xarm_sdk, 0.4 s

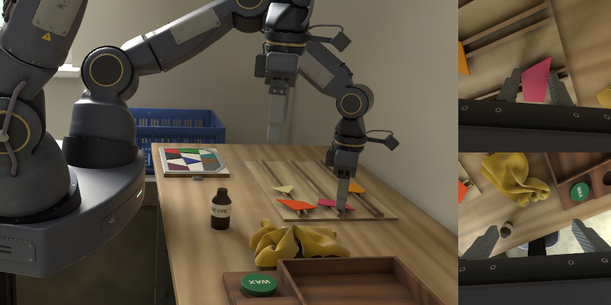R 445 -28 1046, 0 0 -100, 0 -100 0, 110. L 584 246 828, 0 0 -100, -11 -99 0, 41. Base. Camera 500 -893 1244, -15 95 -28, 98 17 7
right.set_servo_cartesian([445.0, -27.7, 1045.9, 179.9, 0.1, 0.0])
right.set_gripper_position(850)
left.set_servo_cartesian([583.7, 245.9, 828.4, 180.0, 0.1, -6.4])
left.set_gripper_position(317)
base.move(0.0, 0.0, 0.0)

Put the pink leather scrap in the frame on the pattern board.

right.set_servo_cartesian([445.1, -27.8, 1045.9, 179.9, 0.0, 0.0])
left.set_servo_cartesian([546.3, 263.3, 852.4, 180.0, 0.2, 5.0])
left.set_gripper_position(305)
